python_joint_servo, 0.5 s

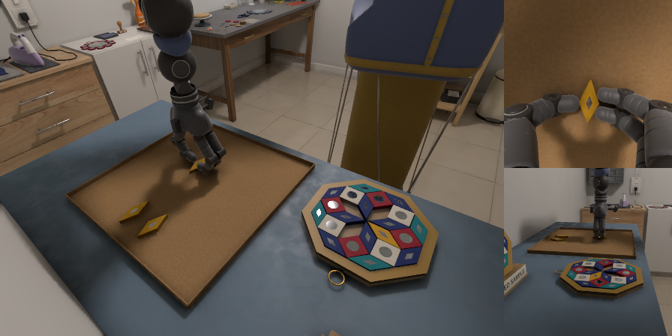R joints 109 58 -126 111 -69 2 58, 678 -428 13, 0 -1 -100, 14 99 -1, 23, tips 0 -24 159, 15 22 161, -15 22 160. Torso joints 639. Camera 1104 -26 461, -67 -38 -64, -46 89 -5
arm.servo_j([1.903, 1.010, -2.192, 1.933, -1.201, 0.037, 1.020])
arm.gripper.move(0.023)
arm.move_thumb(0.000, -0.024, 0.159)
arm.move_index(0.015, 0.022, 0.161)
arm.move_middle(-0.015, 0.022, 0.160)
torso.move(0.639)

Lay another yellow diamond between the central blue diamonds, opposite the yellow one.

arm.gripper.move(0.005)
arm.move_thumb(0.000, -0.015, 0.153)
arm.move_index(0.015, 0.012, 0.156)
arm.move_middle(-0.015, 0.012, 0.156)
